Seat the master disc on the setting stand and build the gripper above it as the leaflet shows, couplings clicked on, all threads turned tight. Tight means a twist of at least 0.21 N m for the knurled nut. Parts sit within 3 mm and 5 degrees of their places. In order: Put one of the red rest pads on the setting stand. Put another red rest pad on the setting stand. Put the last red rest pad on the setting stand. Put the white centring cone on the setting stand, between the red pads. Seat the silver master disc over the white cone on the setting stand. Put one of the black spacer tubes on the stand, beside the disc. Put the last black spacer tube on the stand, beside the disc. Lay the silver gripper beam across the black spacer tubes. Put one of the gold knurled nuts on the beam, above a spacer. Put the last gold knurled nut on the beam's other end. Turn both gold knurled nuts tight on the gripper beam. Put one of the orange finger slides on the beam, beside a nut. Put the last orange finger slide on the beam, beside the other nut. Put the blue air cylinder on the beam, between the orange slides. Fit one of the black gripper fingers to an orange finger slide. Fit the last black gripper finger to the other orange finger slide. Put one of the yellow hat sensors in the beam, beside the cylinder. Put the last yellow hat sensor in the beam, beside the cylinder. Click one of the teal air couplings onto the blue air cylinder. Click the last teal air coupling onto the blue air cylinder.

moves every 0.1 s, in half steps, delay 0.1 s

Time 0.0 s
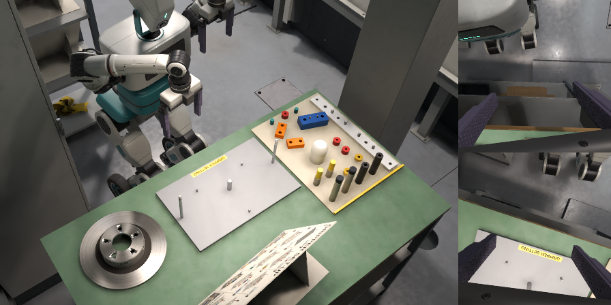C552 R468806517500600500568500573128e396755528 L494798613500600500568500573128e516754681

hold
R500496500 L500496500
R500486500e500488500 L500486500e500488500
R500474500e500472500 L500474500e500472500
R500464500e500462500 L500464500e500462500
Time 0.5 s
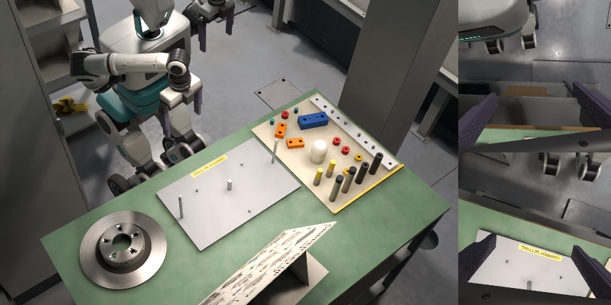C552 R468804517500600500568500573128e396754528 L494796613500600500568500573128e516753681

R500454500e502458502 L500454500e500458498
R500448500e502458502 L500448500e498456498
R500452500e502458500 L500454500e498458498
R500460500e500460500 L500460500e500460500
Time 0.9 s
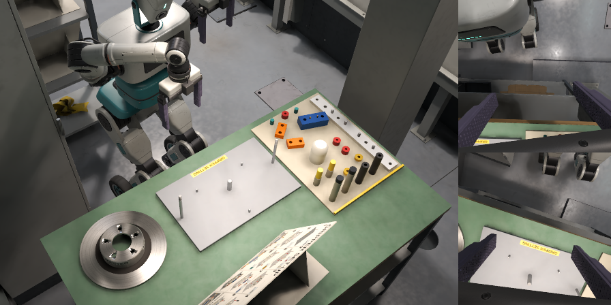C552 R468794517500600500568500573128e396745528 L494786613500600500568500573128e516744680

R500462500e500460500 L500460500e500460500
R500460500e500460500 L500460500e500460500
R500462500e500460500 L500462500e500460500
R500462500e500460500 L500462500e500460500
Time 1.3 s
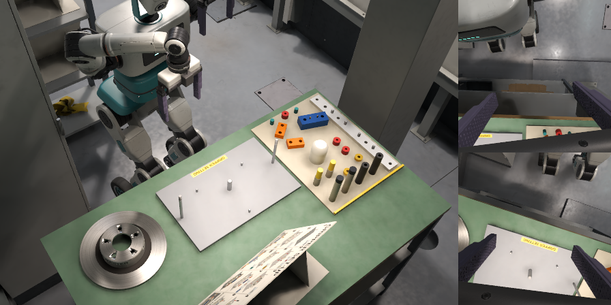C552 R468785517500600500568500573128e396736528 L494777613500600500568500573128e516735680

R500462500e500460500 L500462500e500460500
R500458500e500460500 L500460500e500460500
R500458500e500460500 L500458500e500460500
R500462500e500460500 L500460500e500460500
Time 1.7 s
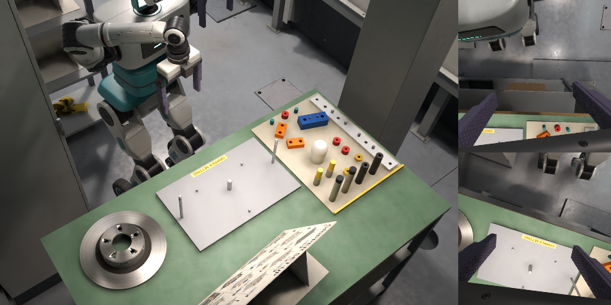C552 R468776517500600500568500573128e396727529 L494768613500600500568500573128e516727680

R500462500e500460500 L500462500e502460500
R500464500e498460498 L500466500e502460502
R500472500e496460496 L500472500e502462504
R500484500e498476498 L500484500e502476502
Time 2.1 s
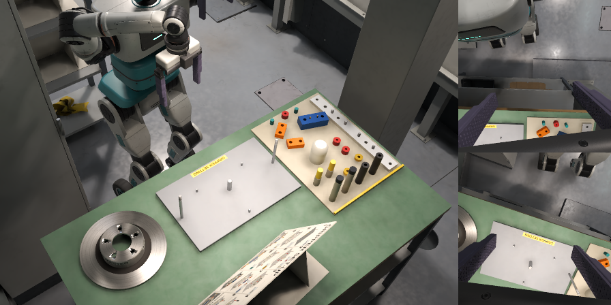C552 R468768517500600500568500573128e396718528 L494760613500600500568500573128e516718680

hold
hold
hold
hold
hold
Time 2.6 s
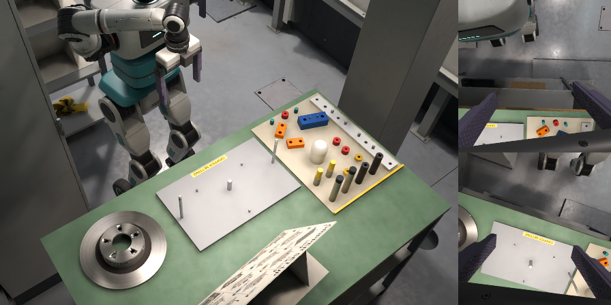C552 R468767517500600500568500573128e396715528 L494759613500600500568500573128e516715681

L504498496500496504500
L517496483502482510500
L535496469505466520500e529516469
L548498460509454528500e540526458
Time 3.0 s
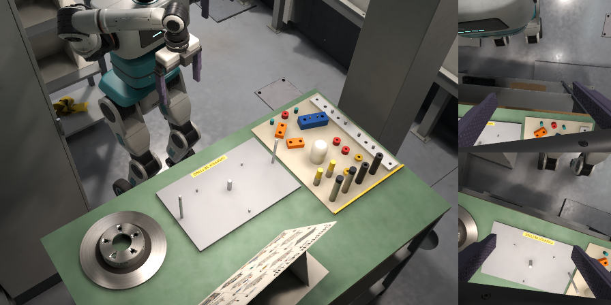C552 R468766517500600500568500573128e396715528 L496758610495600501561503579128e517715679

L558506458511450528500e542530456
L557512464513454523500e534530461
L541512476511466518500e525524473
L521508487504482508500
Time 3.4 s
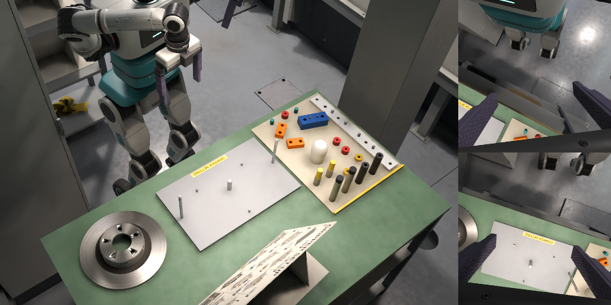C552 R468767517500600500568500573128e396715528 L508760602474596504529504596128e526721670

hold
hold
hold
L500500500500500500500
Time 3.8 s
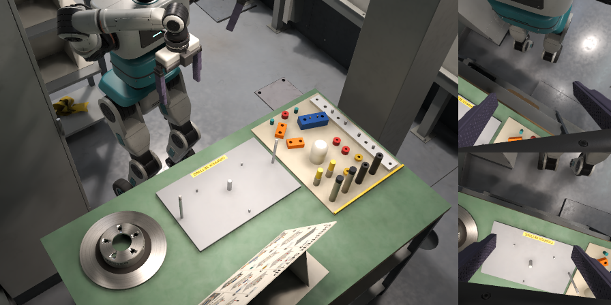C552 R468767517500600500568500573128e396715528 L509760601472596504524503597128e527723668

R504498500498502500500
R520484503492506494500
R552456508483516487500e523486523
R585428518473524475500e540480538
R610406535469532465500e550476554
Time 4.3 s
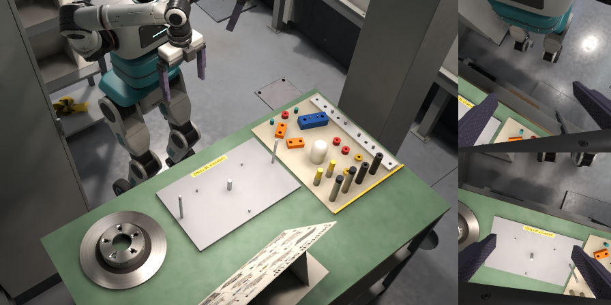C552 R474762518505600494572501569128e398714531 L509760601472596504524503597128e527723668

R625390559470536455500e557474568
R627386579476534449500e557476576 L500498500
R618392593482530447500e551482576
R598406594490524450500e543490568
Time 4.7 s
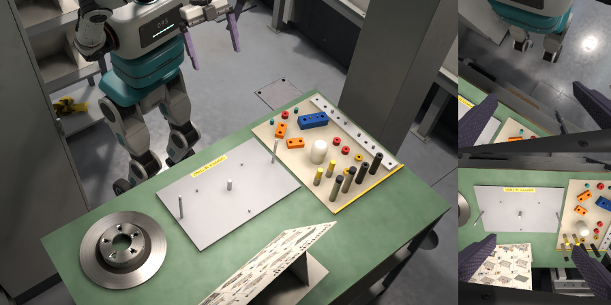C552 R503737532532589466587486547128e414708549 L509760601472596504524503597128e527723668

R573430581496518458500e532494553
R546456556501510472500e517498533
R521480525501504486500e507498514
R506494506
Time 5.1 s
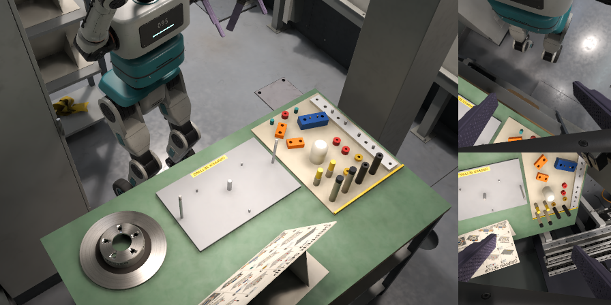C552 R516724546548578459586466537128e419707557 L509760601472596504524503597128e527723668

hold
hold
B500500499
B500500495
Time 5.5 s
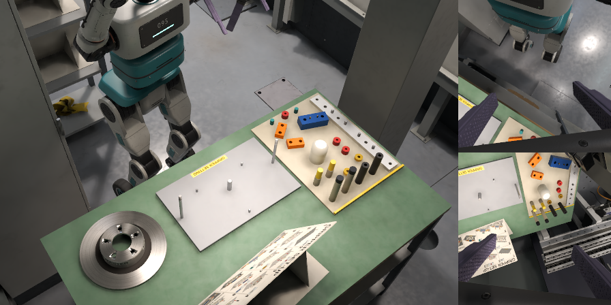C552 R517723547550577459586464537128e419707557 L509760601472596504524503597128e527723668

B501500486
B501500476
R498500498 B501500467
R498500498 B501500459
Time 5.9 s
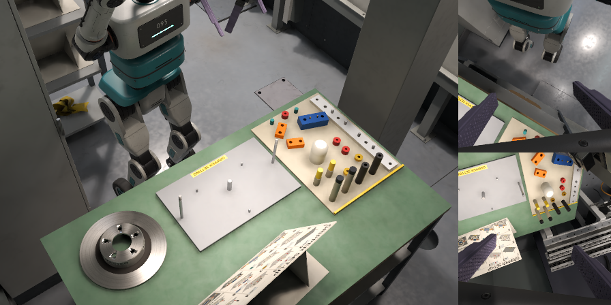C552 R514723543548577457587464533128e416707557 L508760597472596505528503596128e529723664

B502500451
R500500498 L500500498 B502500444
B503500438
R498500498 B503500432
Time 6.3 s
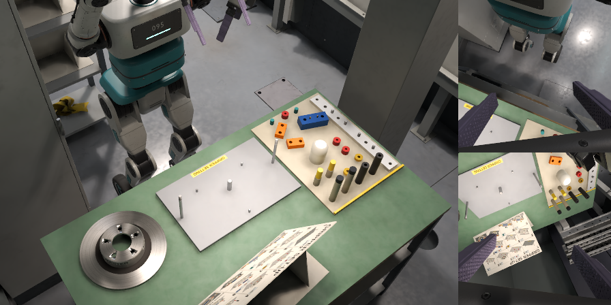C552 R500723530541577451591464520128e406707558 L503760584473596509542503591128e533723647

B503500427
B503500424
L498500500 B503499421
B503499420
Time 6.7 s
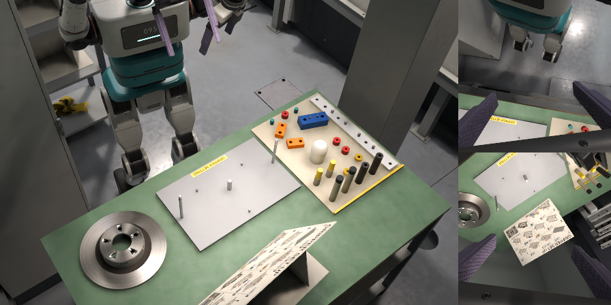C552 R477723513530577443593464500128e392707561 L492760566476596515561503580128e535723621

B503500419
B503500420
B503500423
B503500426
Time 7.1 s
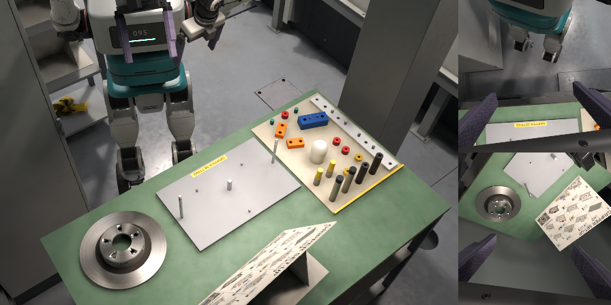C552 R448723502515577438590464477128e376707569 L475760549480596520578503562128e530723591

B503500429
B503500434
B502500441
B502500448
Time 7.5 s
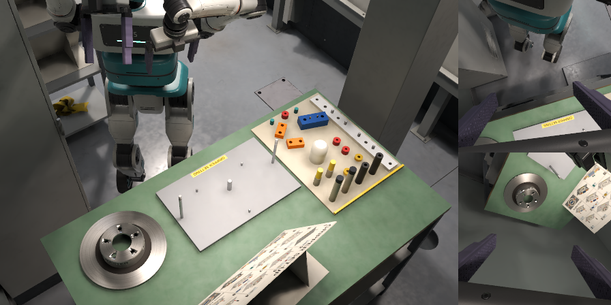C552 R420723497501577436583464458128e365707579 L457760538485596524590503544128e520723567

B502500455
L502500500 B501500463
R502500500 B501499472
B501500482
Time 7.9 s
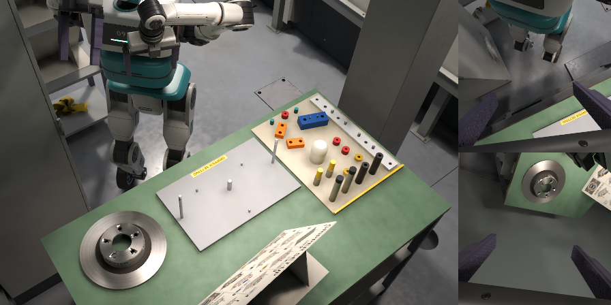C552 R402723498492577436577464447128e359707586 L444760533489596526595503531128e510723553

B500500491
R504500498 L502500500 B501500500
B505500511
B510500523
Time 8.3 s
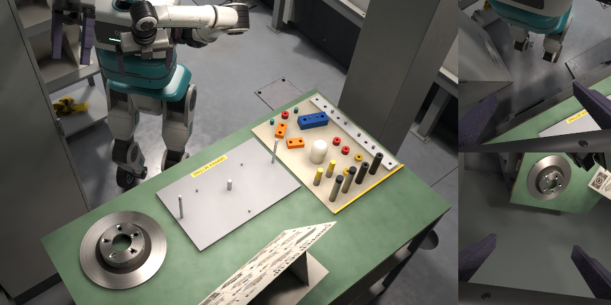C552 R399723498490577437575464445128e358707587 L441760532489596526596503528128e509723551

L502502496 B514500533
R502502498 B519501543
L502500500 B523501552
R504500500 B526501560
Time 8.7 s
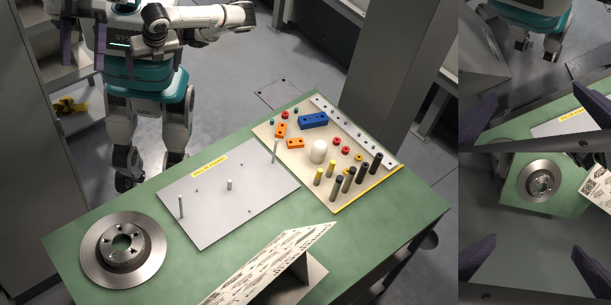C552 R409723491496577436580464452128e361707576 L449760529487596525593503537128e514723553

L502500500 B528502567
R502500500 B531502572
B532502575
B533503577
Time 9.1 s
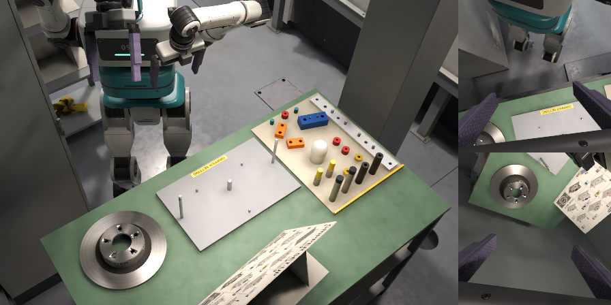C552 R435723480509577436588464468128e370707553 L466760524482596522584503555128e525723561

B533503578
B533502577
B532502574
B530502570
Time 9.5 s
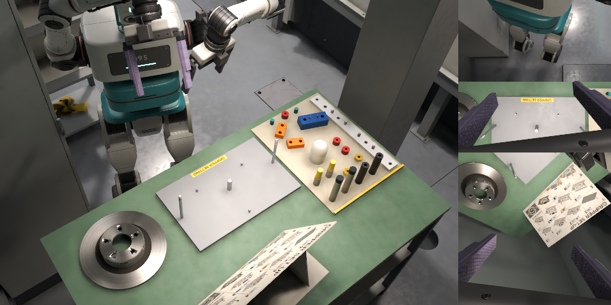C552 R471723472525577441593464493128e392707524 L489760523477596516566503575128e537723576

B527502564
B524501557
B520501548
B516501539
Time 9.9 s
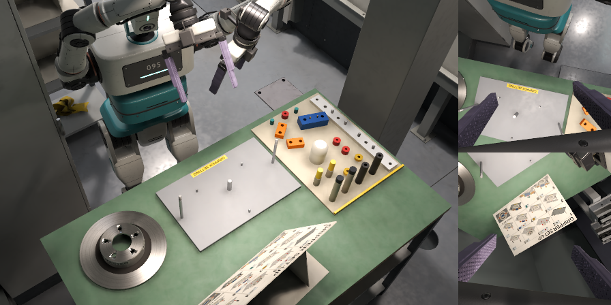C552 R495723472534577446593464508128e405707512 L504760526474596512553503585128e542723584

B512500529
R498500500 L498500500 B508500518
hold
R496498498
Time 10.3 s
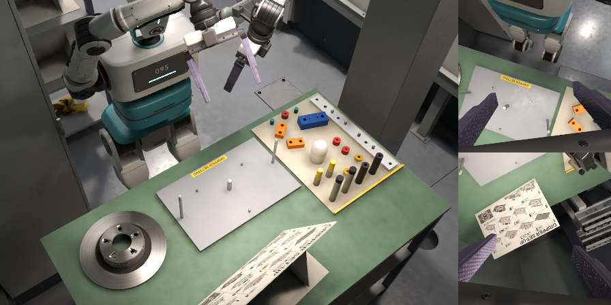C552 R508723474539577449592464517128e415707505 L512760528473596510545503589128e544723590

hold
hold
hold
R479516487506504502500 L521516517500494502500
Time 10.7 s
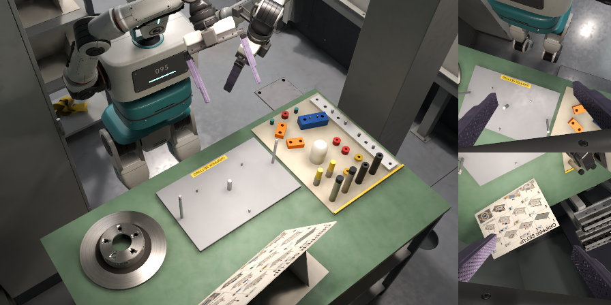C552 R507723474540577449592464517128e414707505 L512760528473596510545503589128e544723590

R455534472510508502500 L540532536502488504500
R438546461514510501500 L556546550502482506500
R428554455518510503460 L564552555502480506460e535550575
R422558453520512505460 L569554559502480506460e529554577
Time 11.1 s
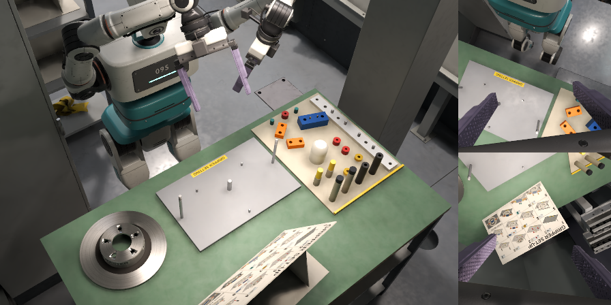C552 R499729469537580453593464511128e406707499 L519766535470595508537503593128e550729599

R422558453518512505460 L569554561502480506460e525558573
R422558451518512505460 L569556561502480506500
R424558453520514505460 L569558561504480504460
R424558453520514505460e445526466 L567562559504478504460
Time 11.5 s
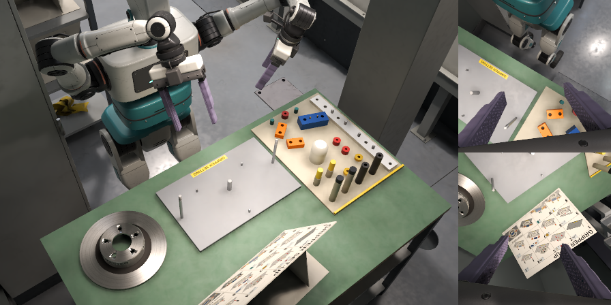C552 R482742459531587461594466497088e391711487 L535779548464593504522504598088e556743616

R422558453518512505460e445526470 L564566553502478506471
R422556455518512505460 L558572552502478506500
R424560455520514505473 L554578546502478506500
R428564455520514505500 L548588540502476506500
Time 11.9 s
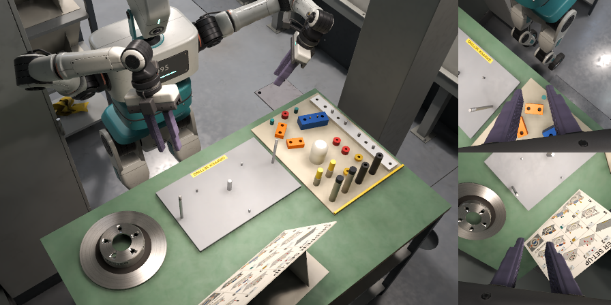C552 R465755449525593472594470484026e378718480 L549793560459591499505503600040e557758629

R432566457518512503500 L541592534502476506500
R434570461518512503500e455538478 L535596529502476506500
R434574463520514503500e461538482 L529600523502476504500
R441580466522514503500e465542481 L521604515500478504500
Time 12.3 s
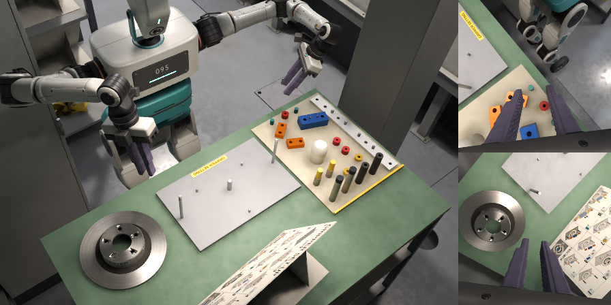C552 R450770439521596484592475470020e368727474 L558813568455589492486501599040e555771638

R447584468522514503500 L514604509500478506500
R453586472520514503500 L508594506500480504500
R455590474520514501500 L504576502500484502500
R461594478520514501500 L502542500
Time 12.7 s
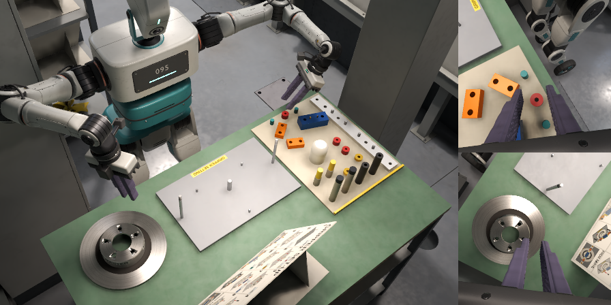C552 R438788433518598498589483457020e361737469 L561836570453587485470500596040e551778643

R465598481520514501500 L502514500
R473600487520514499500
R478600491520514499500 L500498500500498500500
R484600493520514499500 L500498500
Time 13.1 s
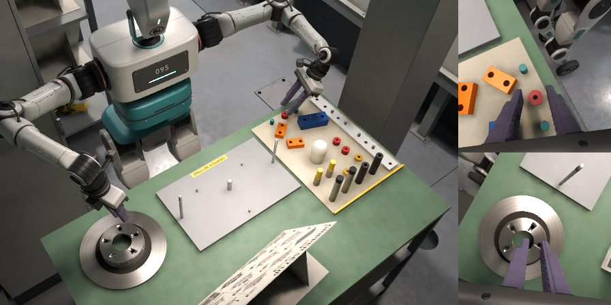C552 R429812429519597513583491445020e357750465 L562841570453587484467500594040e551779644

R490600496518514499500 L500500500500500500500
R494590498516512499500e501550486
R496574500512510497500
R498544500508506498500
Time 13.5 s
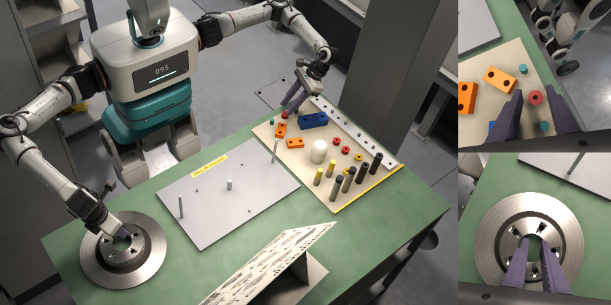C552 R427831428521595524578499437020e358758462 L562841570453587483466500594040e551779644

hold
hold
hold
R498520500 L500520498
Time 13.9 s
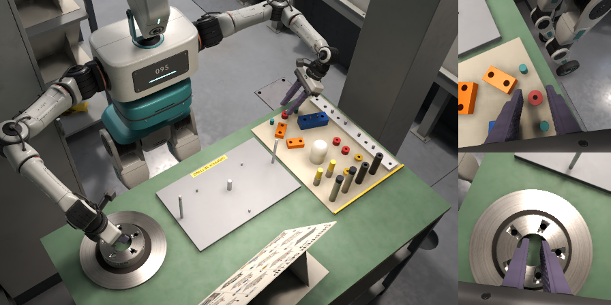C552 R427836428522594526576500435020e358761461 L562841571453587483466500594040e551779644

R498538500 L500540496
R498546500 L498542498
R498542502 L500532500500500500460
R499526516 L500518502
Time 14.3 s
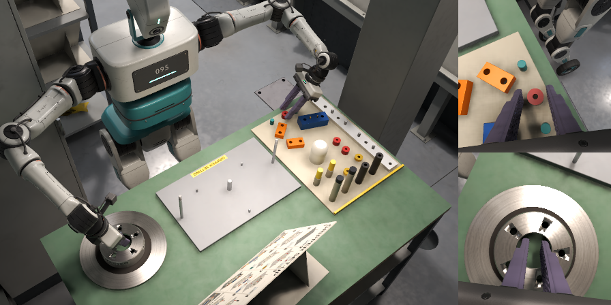C552 R427843428522594526576500435020e358763460 L562848570453587484467500594040e552778643

R501510530 L500506500
R502500538
R502500554
R503502564
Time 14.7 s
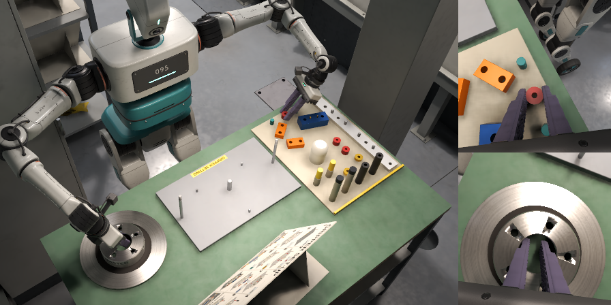C552 R426846430523595523575498434017e354764462 L561850570453587484467499594026e552778642

R501500568
R501498566
R501496564
R501494562e486494509
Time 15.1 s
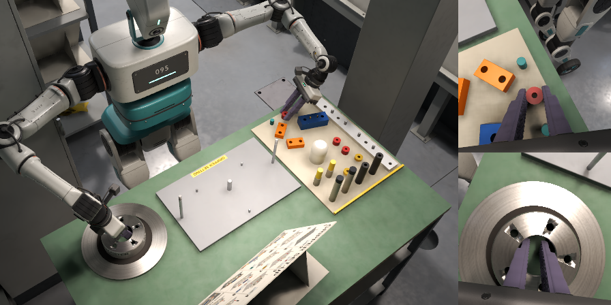C552 R427847438523595523576498435018e351765464 L562850570453587484466499594026e552778642

R502492554 L500498504
R501490532 L500486502
R502488508 L498472500
R500476498 L485458485
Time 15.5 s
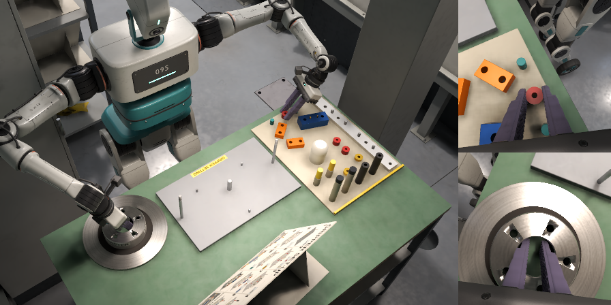C552 R427847446522594524576498435019e348764465 L562849570453587484466499594026e552778643

R500464496 L469450467
R500460498 L450462446
R500460500 L435482429
R489470486506500498500 L431494421
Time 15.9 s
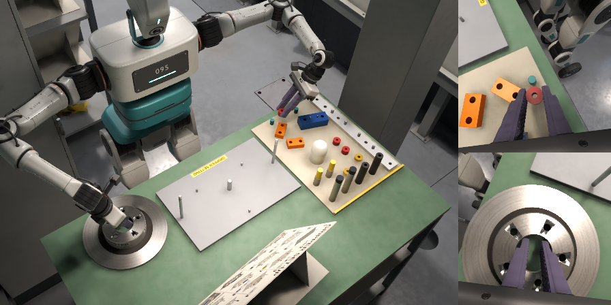C552 R427842445522594525576500435019e349763465 L555840563453587484467500594026e553776641

R477482471510500494500 L429496419e526480455
R466484459514500489500 L429498419e526484447
R462486454513500487540 L429498421e525482437
R472498463512500490540 L429498419e523474433
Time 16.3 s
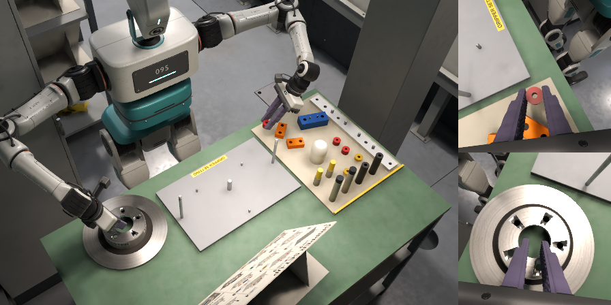C552 R422837439527591531576500435020e347764466 L539839546453587485467499594026e558771630

R483512479510500492540 L429500419
R494512490506500496540 L431498419
R498504496502500500540 L431498419
R500500500500500500540 L429498419
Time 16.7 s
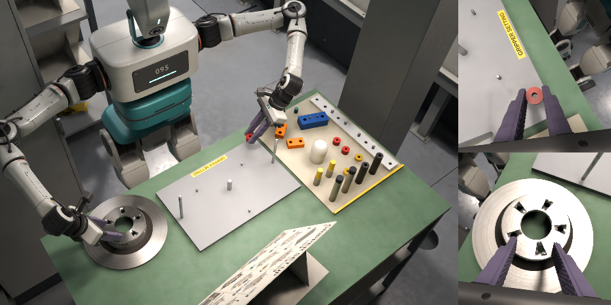C552 R418837434533587538576500435060e348766465 L524839528453587484467499594026e563765613

R500500500500500500540 L431498419e500478404
R500500500500500500533 L431498419e492478400
L430498417e486484403
L430498417e480490403
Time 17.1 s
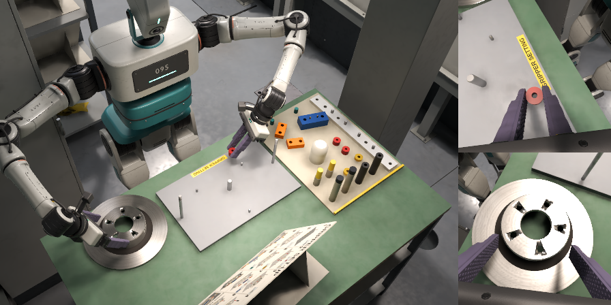C552 R418837434533586538576500435125e349766465 L508838511453587485467499594026e563761591

L430498417e472490403
L431498419e466492407
L431500419e460498410
L435506423e456502416
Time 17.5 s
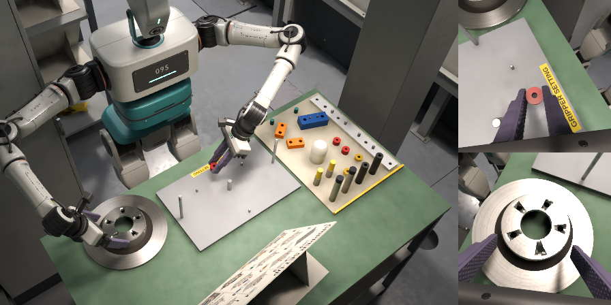C552 R418837434532587538576500435125e349766465 L492838494453587485467499594026e557759569

L443514434
L464520457
L485522479
L498516494
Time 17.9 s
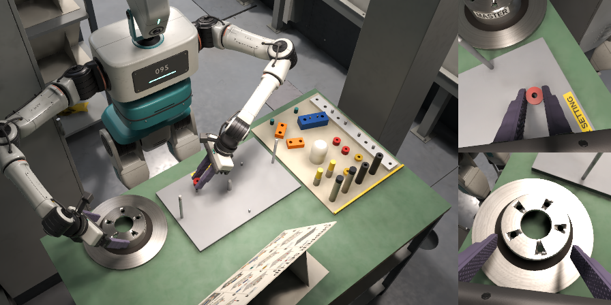C552 R418838434533587538576500435125e349766465 L480840481453587484467499594026e548760554

hold
hold
hold
L502502498
L504506498
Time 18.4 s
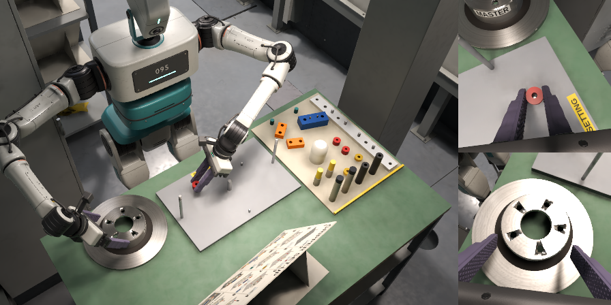C552 R418837434533586538576500435125e349766465 L480842480453587483466500594026e548762553

L502512500
L502516500
L500516500
L500516500
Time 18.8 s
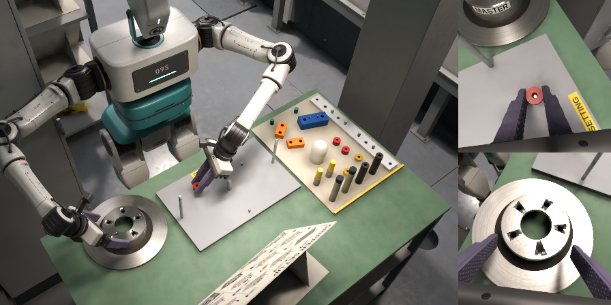C552 R418837434533586538576500435125e349766465 L480845480453587484467500594026e548763553

L500516500
L500514500
L500510500
hold
